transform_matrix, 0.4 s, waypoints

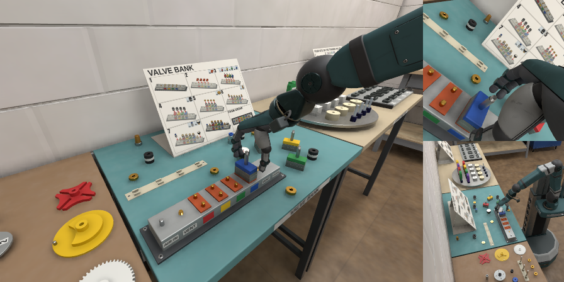R 137 -490 87, 5 -1 -100, 6 -100 2, 64, tips 15 7 124, 21 86 126, 4 86 125. Base. Camera 438 -197 360, -48 -74 -47, -83 55 -2
matrix: 0.997 0.063 0.045 0.137 0.064 -0.998 -0.013 -0.490 0.044 0.016 -0.999 0.087; gripper: 0.064; thumb: 0.015 0.007 0.124; index: 0.021 0.086 0.126; middle: 0.004 0.086 0.125
base: 0.000 0.000 0.000

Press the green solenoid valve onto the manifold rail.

matrix: 0.895 0.321 -0.310 0.020 0.288 -0.946 -0.149 -0.475 -0.341 0.044 -0.939 0.100; gripper: 0.063
